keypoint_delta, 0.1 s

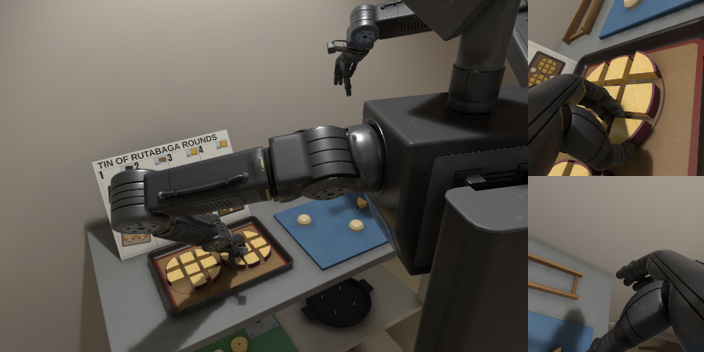R 198 352 1043, 0 100 0, -14 0 99, 81, tips 13 -10 103, 18 89 104, 3 90 105, -11 90 102, -24 88 86. L -118 752 803, -1 100 1, -29 0 -96, 25, tips 12 -21 104, 20 -59 105, 5 -58 105, -9 -35 47, -18 -35 43. Base. Camera 781, -3 51 86, 100 6 0

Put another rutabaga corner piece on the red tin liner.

R500500500500500500500500500 L500507500504501513496501485t501490498i499506499m500505498r500501501l500500500 B500500500
